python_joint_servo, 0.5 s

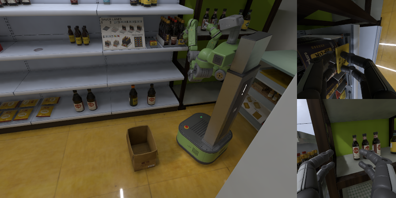R joints -8 9 73 108 100 106 -125, 449 -327 1155, 77 -62 17, -60 -79 -12, 64, tips 18 -40 146, 18 40 147, -18 41 146, -18 -40 147. L joints -37 47 72 22 40 -134 51, 596 -144 970, 55 -22 -81, -69 43 -58, 0, tips 19 -8 138, 18 -22 147, -18 -21 148, -18 -7 134. Torso joints 374. Base. Camera -497 1189 1489, 61 -51 -60, -62 -78 3
right.servo_j([-0.145, 0.161, 1.279, 1.892, 1.748, 1.856, -2.182])
right.gripper.move(0.064)
right.move_thumb(0.018, -0.040, 0.146)
right.move_index(0.018, 0.040, 0.147)
right.move_middle(-0.018, 0.041, 0.146)
right.move_ring(-0.018, -0.040, 0.147)
left.servo_j([-0.648, 0.828, 1.251, 0.384, 0.706, -2.337, 0.895])
left.gripper.move(0.000)
left.move_thumb(0.019, -0.008, 0.138)
left.move_index(0.018, -0.022, 0.147)
left.move_middle(-0.018, -0.021, 0.148)
left.move_ring(-0.018, -0.007, 0.134)
torso.move(0.374)
base.move(0.000, 0.000, 0.000)

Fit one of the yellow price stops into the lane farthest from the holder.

right.servo_j([-0.146, 0.161, 1.280, 1.892, 1.748, 1.857, -2.182])
right.move_middle(-0.018, 0.040, 0.146)
left.servo_j([-0.681, 0.891, 1.144, 0.392, 0.611, -2.282, 0.853])
left.move_thumb(0.019, -0.011, 0.136)
left.move_index(0.018, -0.015, 0.146)
left.move_middle(-0.018, -0.014, 0.145)
left.move_ring(-0.018, -0.009, 0.134)
